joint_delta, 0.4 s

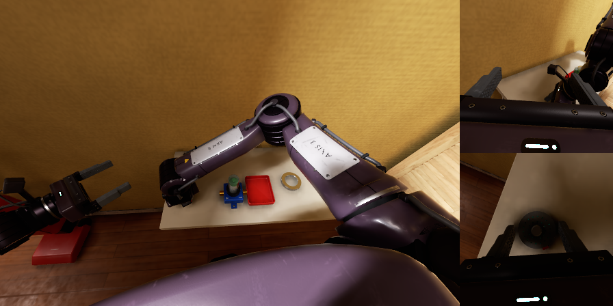R joints 88 -4 -115 93 -60 -27 -13, 435 105 32, 40 12 -91, 30 -95 0, 70. L joints -21 33 40 125 -70 22 -133, 422 243 260, 57 -80 -17, -81 -59 8, 110. Torso joints 794. Base. Camera 129 -15 640, 61 -15 -78, -23 -97 0

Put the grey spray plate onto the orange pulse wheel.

R497499497497504498497466 B500500500
